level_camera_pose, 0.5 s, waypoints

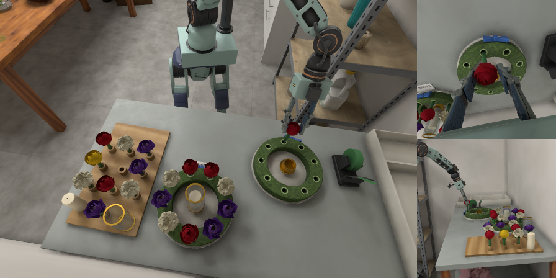R 321 574 412, -2 94 -34, 100 0 -7, 48. Base. Camera 716, 4 85 53, 100 -4 0
R580643353498594466600500493048 B500500500

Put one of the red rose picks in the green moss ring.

R580651353497594466600501493047
